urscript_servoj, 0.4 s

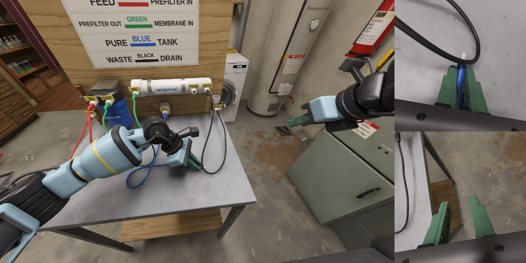R joints 149 78 -97 133 -101 81 57, 470 -334 203, 57 0 -82, 0 -100 0, 28. L joints 93 20 -68 95 -94 74 -38, 481 -42 16, -13 -57 -81, -97 24 -1, 11. Torso joints 356. Base. Head -7 43. Camera 214 -10 442, 73 -9 -68, -12 -99 0
servoj([2.5940, 1.3577, -1.6995, 2.3279, -1.7591, 1.4088, 0.9916]) # right
rq_move(191) # right
servoj([1.6270, 0.3563, -1.1806, 1.6572, -1.6414, 1.2974, -0.6649]) # left
rq_move(229) # left
set_torso([0.356])
set_base([0.000, 0.000, 0.0000])
set_head([-0.1189, 0.7521])

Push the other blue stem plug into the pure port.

servoj([1.6386, 0.4213, -1.1556, 1.6935, -1.6133, 1.3233, -0.6669]) # left
rq_move(255) # left
set_base([0.000, 0.000, 0.0001])
set_head([-0.1171, 0.7519])
